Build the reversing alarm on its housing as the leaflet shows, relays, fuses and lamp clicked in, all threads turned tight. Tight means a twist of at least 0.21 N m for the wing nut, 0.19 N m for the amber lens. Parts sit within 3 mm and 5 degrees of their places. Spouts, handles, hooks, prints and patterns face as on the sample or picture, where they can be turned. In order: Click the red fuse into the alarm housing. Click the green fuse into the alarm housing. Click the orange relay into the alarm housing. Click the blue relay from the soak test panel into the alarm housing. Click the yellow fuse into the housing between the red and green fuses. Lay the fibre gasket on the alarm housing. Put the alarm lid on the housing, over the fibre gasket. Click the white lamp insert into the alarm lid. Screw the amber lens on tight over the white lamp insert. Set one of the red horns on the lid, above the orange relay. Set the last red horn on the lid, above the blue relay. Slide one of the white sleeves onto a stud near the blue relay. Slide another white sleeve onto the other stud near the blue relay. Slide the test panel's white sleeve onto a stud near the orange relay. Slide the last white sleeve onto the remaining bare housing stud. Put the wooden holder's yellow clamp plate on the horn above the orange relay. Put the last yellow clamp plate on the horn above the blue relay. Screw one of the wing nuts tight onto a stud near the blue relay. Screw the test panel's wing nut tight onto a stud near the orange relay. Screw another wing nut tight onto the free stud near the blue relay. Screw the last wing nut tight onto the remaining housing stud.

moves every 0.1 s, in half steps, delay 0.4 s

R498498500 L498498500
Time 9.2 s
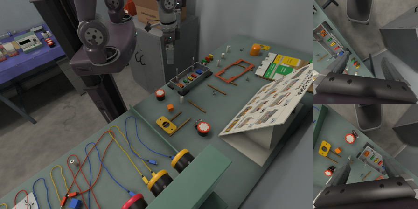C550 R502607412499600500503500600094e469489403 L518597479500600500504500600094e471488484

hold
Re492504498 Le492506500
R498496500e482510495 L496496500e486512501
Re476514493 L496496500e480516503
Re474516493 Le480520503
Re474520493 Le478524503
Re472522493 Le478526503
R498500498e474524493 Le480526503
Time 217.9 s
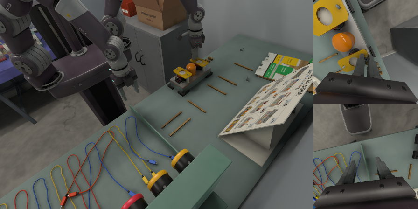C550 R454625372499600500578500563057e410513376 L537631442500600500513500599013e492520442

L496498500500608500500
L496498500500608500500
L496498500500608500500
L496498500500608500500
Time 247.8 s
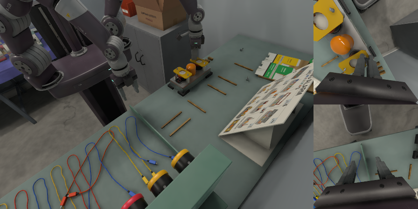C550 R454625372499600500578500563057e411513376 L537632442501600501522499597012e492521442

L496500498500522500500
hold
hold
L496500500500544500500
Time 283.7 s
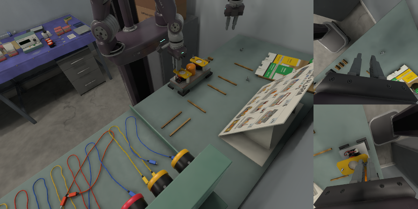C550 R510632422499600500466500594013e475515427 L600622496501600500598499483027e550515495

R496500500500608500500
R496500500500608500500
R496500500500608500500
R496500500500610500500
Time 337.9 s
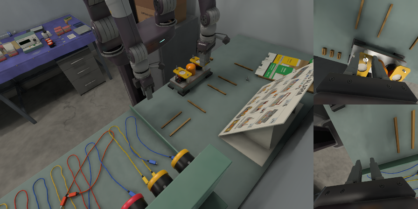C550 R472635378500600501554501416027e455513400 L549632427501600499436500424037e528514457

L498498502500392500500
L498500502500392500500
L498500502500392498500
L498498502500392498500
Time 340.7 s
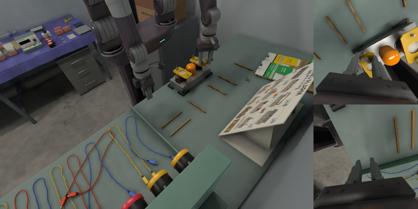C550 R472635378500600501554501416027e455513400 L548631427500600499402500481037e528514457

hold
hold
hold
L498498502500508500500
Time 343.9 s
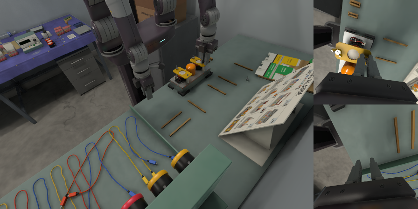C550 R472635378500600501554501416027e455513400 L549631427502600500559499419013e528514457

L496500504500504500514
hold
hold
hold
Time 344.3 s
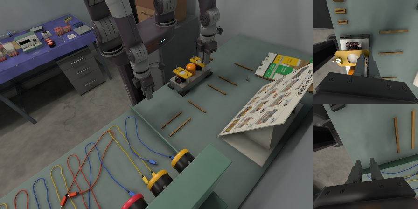C550 R472635378500600501554501416027e455513400 L549631427502600500545499411013e527514457

hold
hold
hold
L498482502
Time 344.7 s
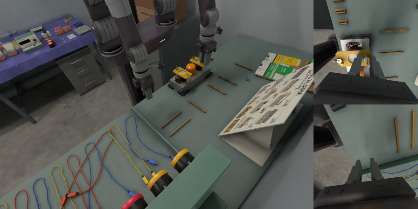C550 R472635378500600501554501416027e455513400 L548632427502600500543499410027e527514457

L502466500
L516460497500492500500
L536464492500482500500
L563488483500470500500
L585516478500458502500
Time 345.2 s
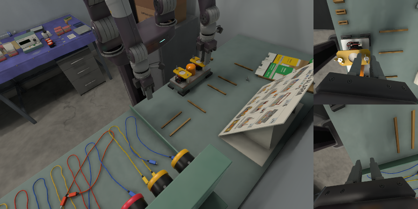C550 R472635378500600501554501416027e455513400 L549628427502600500543499410027e526512459

L595534478500454500500
L597542477500454500500
L595544478500454498500
L593546478500454498500
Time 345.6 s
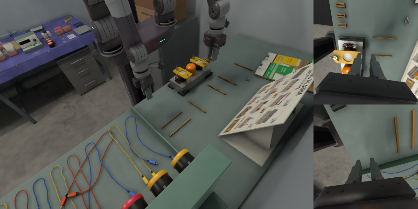C550 R472635378500600501554501416027e455513400 L562625424501600500562499422027e533515458

L593546478500454498500
L593546476498456498500
L585542478498460498500
L571536483498464498500
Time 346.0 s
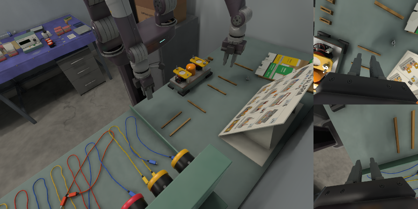C550 R472635378500600501554501416027e455513400 L583635419500600501585501447027e547529452

L551526488500474498500
L532516491500484498500
L514508495498492496500
hold
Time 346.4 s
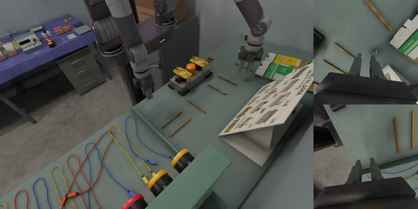C550 R472635378500600501554501416027e455513400 L601644414499600500597501476027e558545449

hold
L498498500500500500500
hold
L500504502
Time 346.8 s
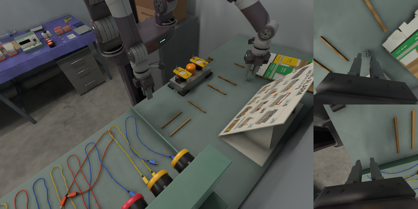C550 R472635378500600501554501416027e455513400 L606647413500600500599500483027e560550449

L500516502500502500500
L502524502
L502528502
L500530502
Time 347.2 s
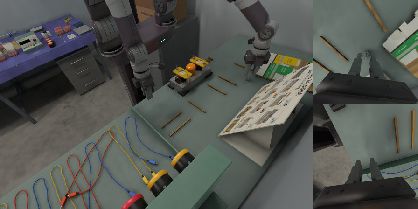C550 R472635378500600501554501416027e455513400 L606647413500600500599500483027e561551448

L498524502
L496516502
hold
hold
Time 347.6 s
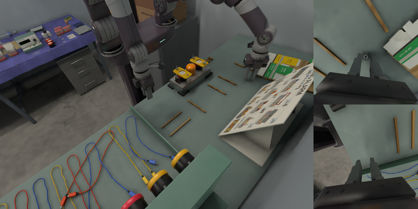C550 R472635378500600501554501416027e455513400 L607654413500600500598500482027e562556448

hold
L500498500500502500473
hold
hold
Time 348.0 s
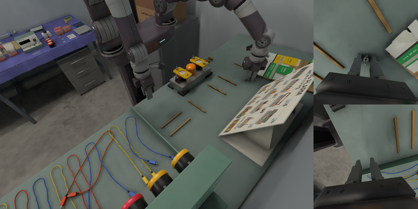C550 R472635378500600501554501416027e455513400 L606656413500600500598500482027e562558448

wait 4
L498480502
L494462502500494498500
L474454501500474500500
L454454498500450500500
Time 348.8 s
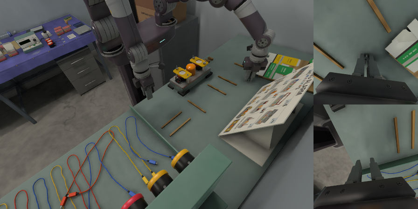C550 R472635378500600501554501416027e455513400 L607656413500600500598500482013e562558448

L434458495502428502500
L420466496502412502500
L416468496500406502500
L414468496500406502500
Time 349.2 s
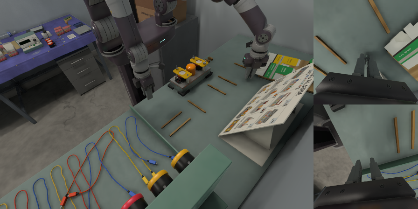C550 R472635378500600501554501416027e455513400 L603649413501600500600499496013e558548448

L414468496500404502500
L414470496500404502500
L414470496500404502500
L416468494500404502500
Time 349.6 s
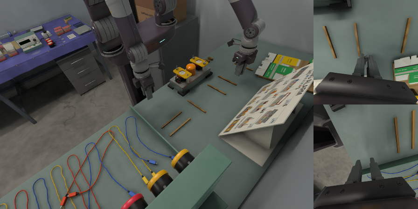C550 R472635378500600501554501416027e455513400 L587641411501600500582500558013e548535447

L416468494500404502500
L416470496500404502500
L414470496500404502500
L414468496500404502500
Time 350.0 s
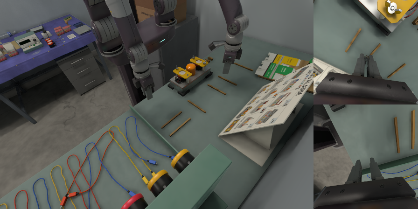C550 R472635378500600501554501416027e455513400 L568635410501600499522500597013e537525448

L416468496500404502500
L416470496500404502500
L418472496500406500500
L422474496500412500500
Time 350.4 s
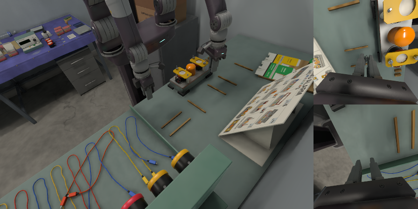C550 R472635378500600501554501416027e455513400 L550628408501600499452501588013e526517449

L438480497500428502500
L456490500500448502500
L474506499500468500500
L486516501500486500500
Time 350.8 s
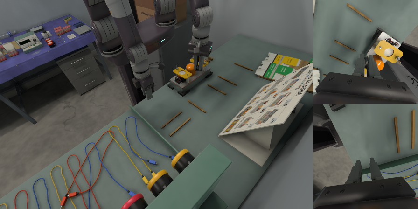C550 R472635378500600501554501416027e455513400 L532622407502600499406502535013e515512452

L494512502500494500500
hold
hold
hold
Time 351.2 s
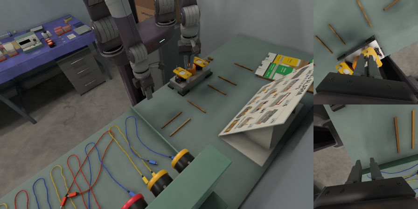C550 R472635378500600501554501416027e455513400 L524621406501600499400501501013e512512451

L498512502500502500500
L500524500
L500526500498502500500
L500524502498502500500
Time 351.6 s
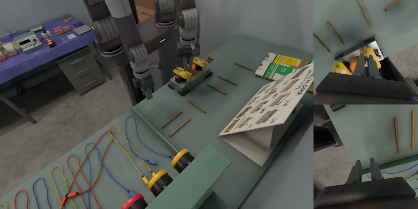C550 R472635378500600501554501416027e455513400 L523622406501600500400501499013e512512451

L498518504500502500500
L498512502
L500508502
L500508502
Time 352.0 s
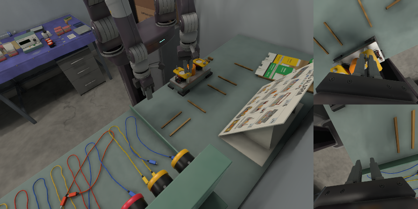C550 R472635378500600501554501416027e455513400 L523627406501600499400501501013e513515448

hold
hold
hold
L498500502500546500500
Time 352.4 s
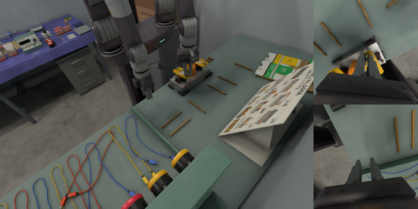C550 R472635378500600501554501416027e455513400 L523630406501600500400501502013e513517446

L498500502500592502500
L498500502500606502500
L498500502500608500500
L498500500500610500500
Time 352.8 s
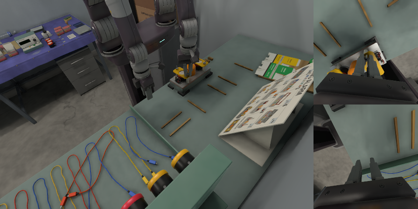C550 R472635378500600501554501416027e455513400 L523631406501600499401501516013e513517446

L498500500500608502500
L498500500500608502500
L498500500500608500500
L498500500500608500500
